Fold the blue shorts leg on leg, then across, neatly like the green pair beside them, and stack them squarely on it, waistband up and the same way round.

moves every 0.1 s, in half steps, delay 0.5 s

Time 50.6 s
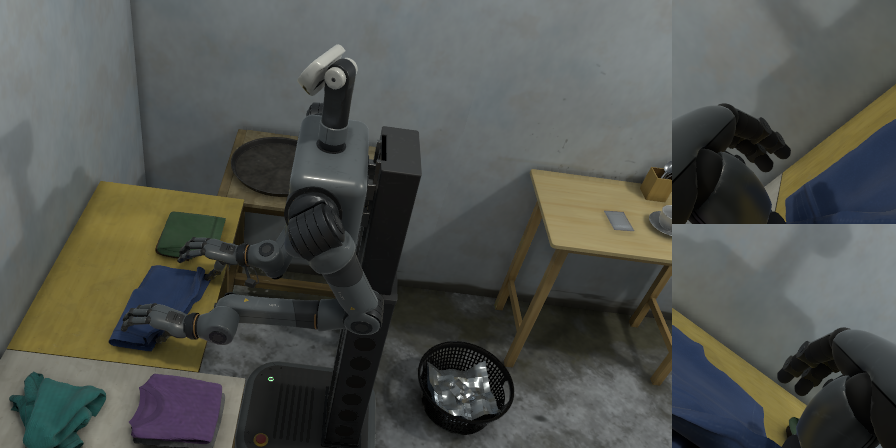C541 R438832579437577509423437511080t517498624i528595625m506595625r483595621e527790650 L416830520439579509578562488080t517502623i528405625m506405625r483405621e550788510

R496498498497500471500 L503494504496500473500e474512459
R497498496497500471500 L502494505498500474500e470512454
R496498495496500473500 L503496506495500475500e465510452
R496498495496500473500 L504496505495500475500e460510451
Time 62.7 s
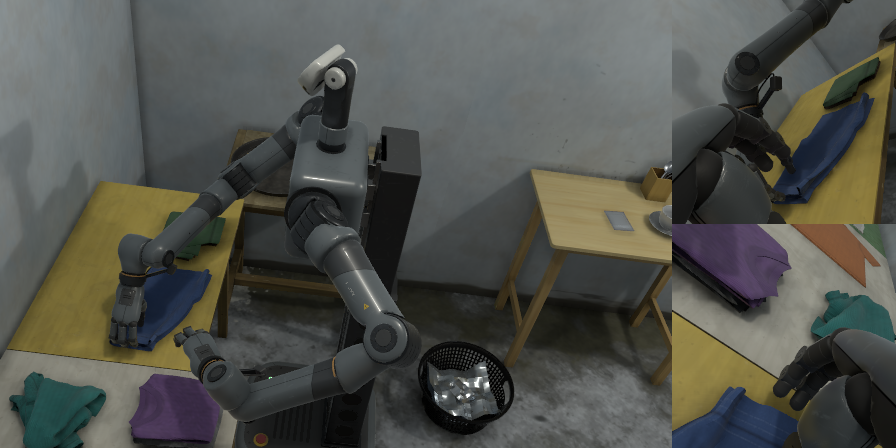C541 R410833518501600505485505401045t517516623i526578625m506578625r485578621e464775610 L457806482478590537547543423081t517502623i528405625m506405625r483405621e553734445

R500510500
R500504500
hold
hold
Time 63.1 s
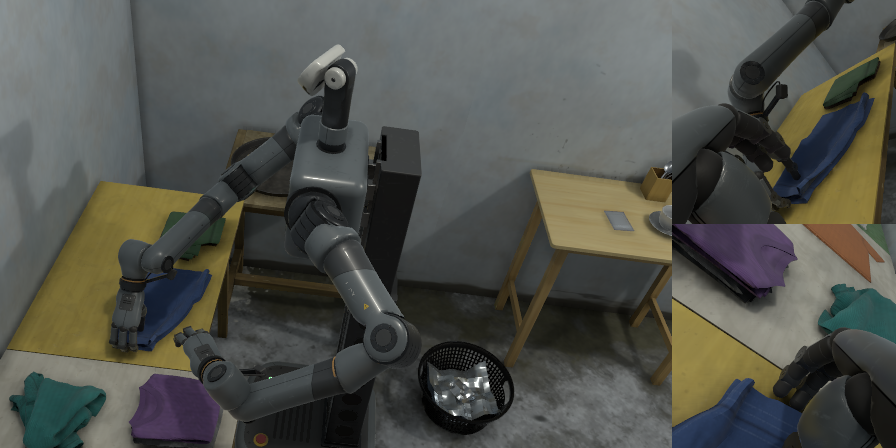C541 R409838518501600505485505401045t517516623i526578625m506578625r485578621e464775609 L457806482478590537547543423081t517502623i528405625m506405625r483405621e553734445

R499502502t500505500i500495500m500495500r500495500
R501504503
R500504504t500505500i500495500m500495500r500495500
R501504507t500504500i500495500m500495500r500495500
R501504507t500504500m500495500r500495500
R499504506t500504500i500495500m500495500r500495500
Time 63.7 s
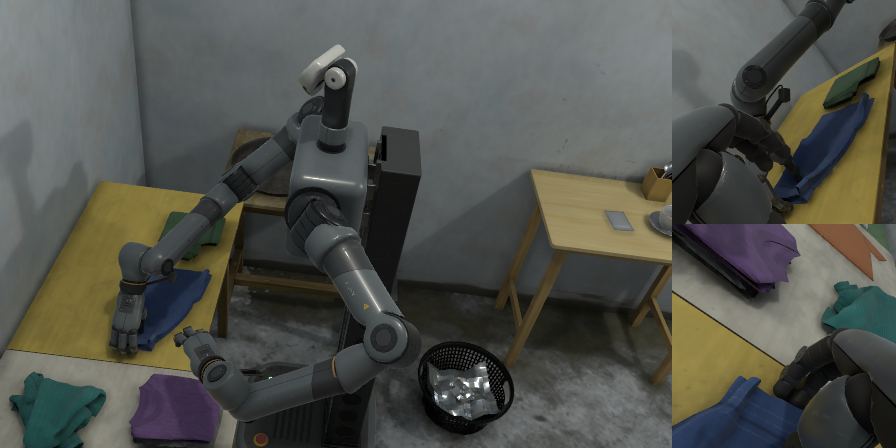C541 R409839518501600505485505401045t517516623i526578625m506578625r485578621e465776608 L457806482478590537547543423081t517502623i528405625m506405625r483405621e553734445

R499504506t500504500i500495500m500494500r500495500
R501504507500498500500t500504500i500495500m500494500r500495500
R501504507t500504500i500495500m500494500r500495500
R501504507t500504500i500495500m500494499r500495500
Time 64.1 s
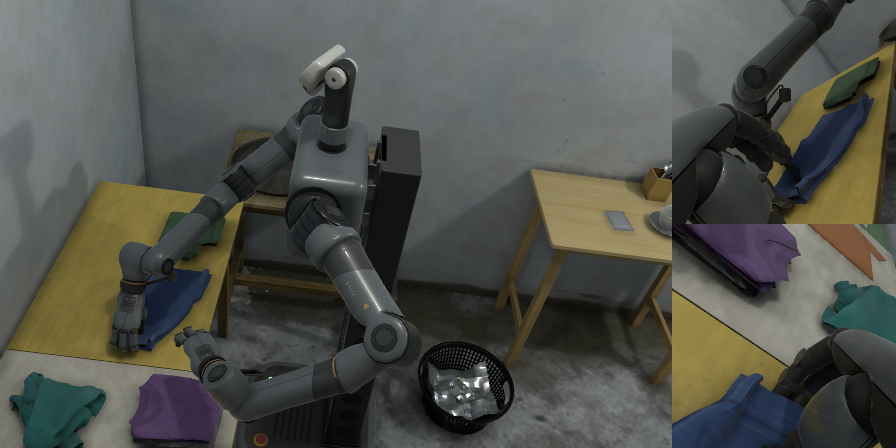C541 R409840518501600505485505401035t517520624i526572625m506572625r485572621e465776609 L457806482478590537547543423081t517502623i528405625m506405625r483405621e553734445

R501504507t500505500i500495500m500493499r500495500
R501504507t500505500i499494500m500494499r500495500
R501504507t500505500i499494500m500494500r500495500
R501506507t500506500i499493500m500494500r500495500
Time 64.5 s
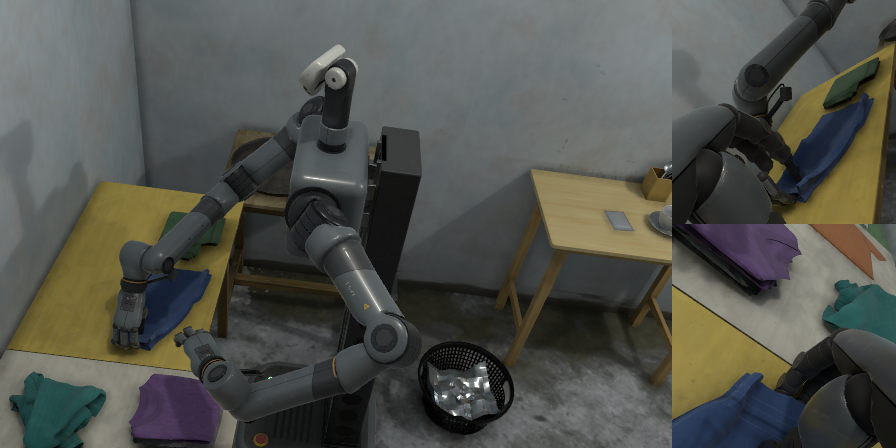C541 R409840519500600505485505401026t517524624i525567625m506565625r486566621e465776610 L457806482478590537547543423081t517502623i528405625m506405625r483405621e553734445

R500506509t500507499i499492499m500493499r500495500
R500506509t500502500i499491499m500498499r500494500
Rt500501499i499492499r501494500
Ri499493499r501494500
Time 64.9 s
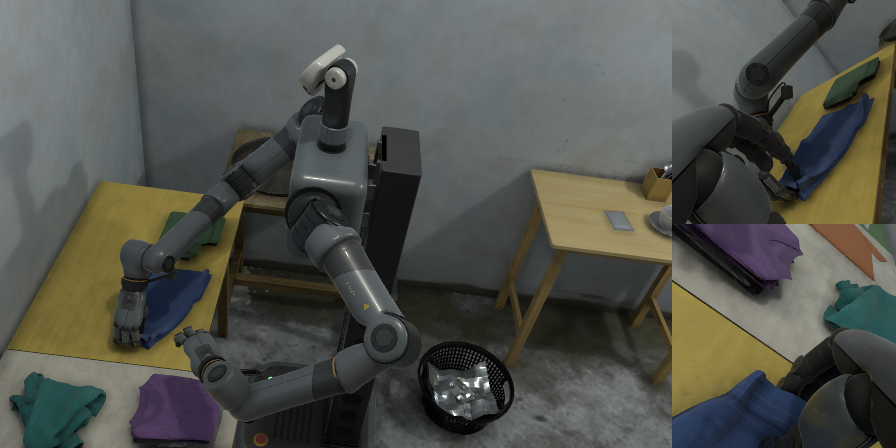C541 R410839520500600505486505401017t517527624i525563625m506559625r486559621e465776611 L457806482478590537547543423081t517502623i528405625m506405625r483405621e553734445

Rt500506499i500496498m500497499
Rt501514497i500494497m500495498
Rt502521494i499491495m500494497
Rt502521494i499490496m500494498
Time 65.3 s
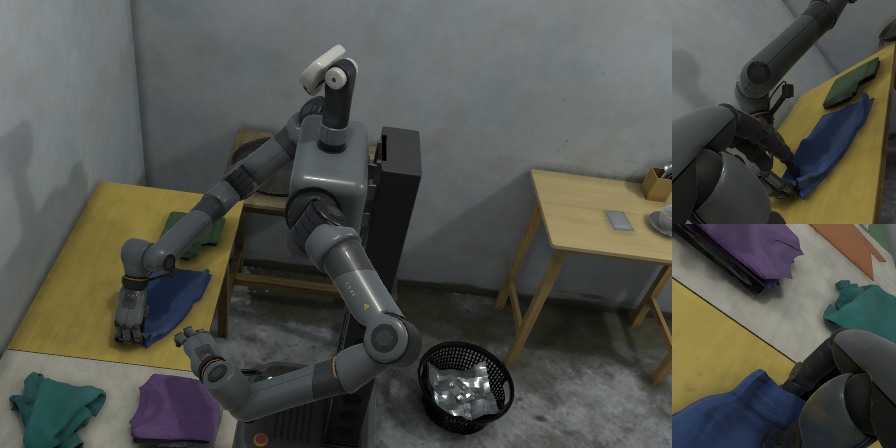C541 R410839521500600505486505401008t517531624i524555625m506555625r487553621e465777612 L457806482478590537547543423081t517502623i528405625m506405625r483405621e553734445

Rt502519494
Ri499489496
Rt502519493i499488495m500494497
hold
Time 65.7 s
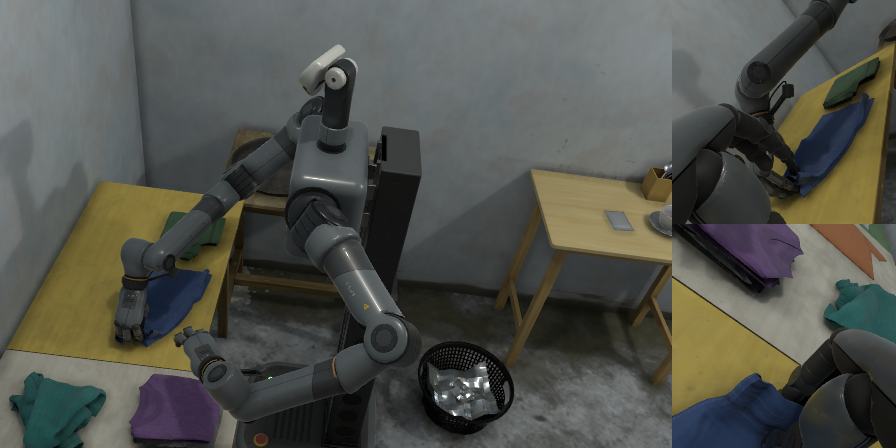C541 R410839522500600505486505401005t517531624i524551625m506554624r487548622e465777612 L457806482478590537547543423081t517502623i528405625m506405625r483405621e553734445

Ri499488495
hold
R501504503
R500498504
R501490507498500499500
R501482507496500500500
R501478510495500502500
R502474513495500502500
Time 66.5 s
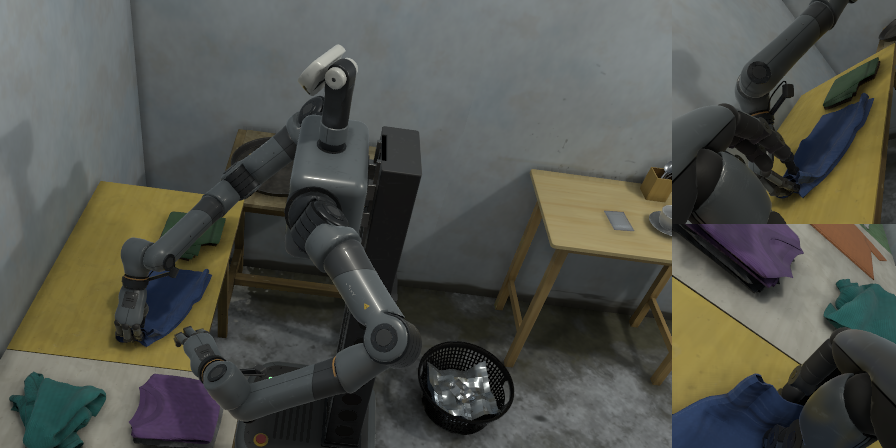C541 R410839522500600505486505401002t516534623i524552625m506553624r487548621e465777612 L457806482478590537547543423081t517502623i528405625m506405625r483405621e553734445

R503470515496500500500
R504468518494500499500
R502470522491500500500
R504470527490500501500
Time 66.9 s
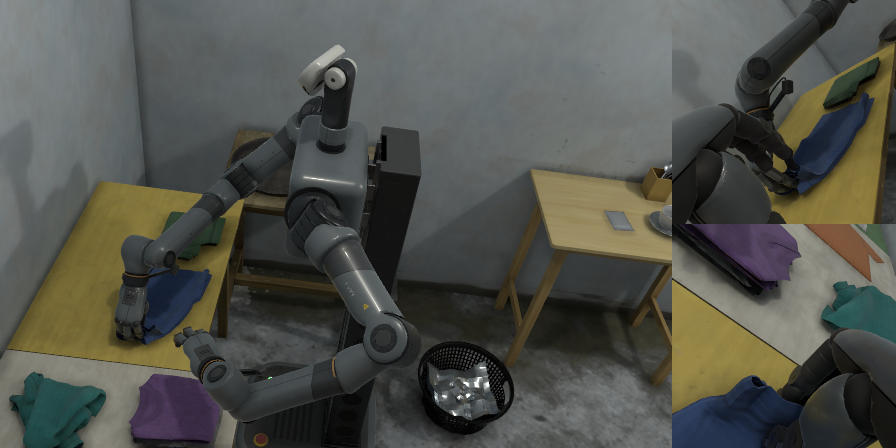C541 R410837523501600504486504401002t516534623i524552625m506553624r487548621e465777614 L457806482478590537548543423081t517502623i528405625m506405625r483405621e553734445

R504468531487500502500
R506468535487500502500
R505468537488500501500
R504470539488500501500e516498547
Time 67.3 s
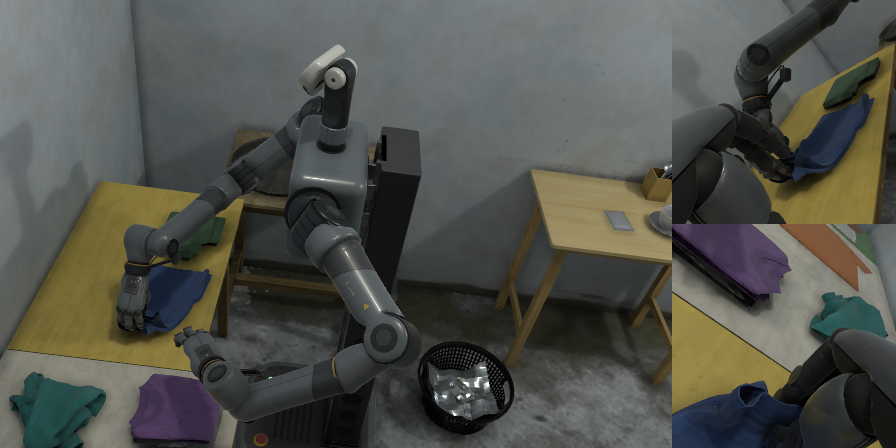C541 R410832525500600500486500401002t516534623i524552625m506553624r487548621e466778620 L457806482478590537547543423081t517502623i528405625m506405625r483405621e553734445

R504474539487500502500
R506476540486500501500
R506476540486500501500
R505478537486500501500
